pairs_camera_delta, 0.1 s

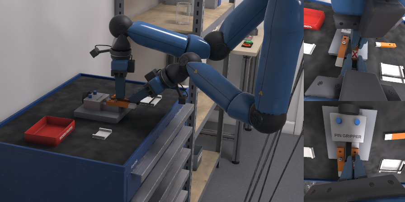R -104 -25 1651, -3 93 35, 7 -35 93, 9. L -55 -9 1639, -77 46 44, 31 -33 89, 17. Base. Camera 639, 4 -93 -35

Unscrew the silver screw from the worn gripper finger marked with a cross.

R: position x=+0 y=+1 z=+0 rotation rx=+0.0 ry=+0.5 rz=+0.2 grip=-8 | L: position x=+0 y=+0 z=+0 grip=-17 | base forward=+0 left=+0 turn_left=+0.0
